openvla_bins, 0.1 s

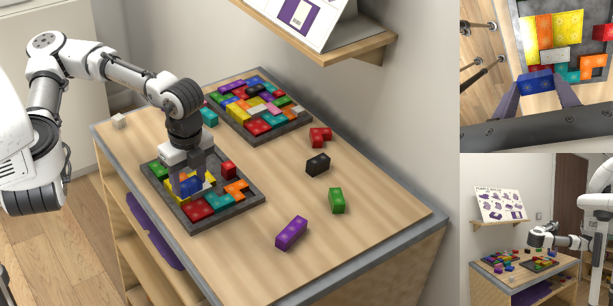R -89 66 1211, 1 76 65, 79 -40 46, 54. Base. Camera 953, 0 -76 -65

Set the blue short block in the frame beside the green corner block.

120 118 141 127 131 131 100 128 128 128
